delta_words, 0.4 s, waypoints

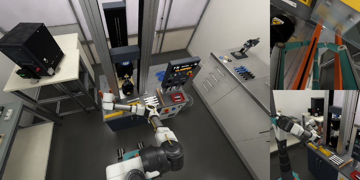R -247 1030 563, -9 88 46, -98 0 -19, 11, tips 0 -22 199, 5 5 198, -4 6 198. Base. Head -15 57. Camera 1244, 0 84 54, 100 0 0

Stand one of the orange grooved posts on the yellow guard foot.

R up 24 ccw 1 open 1t500524491i482482489m517481490 B500500500 E500499
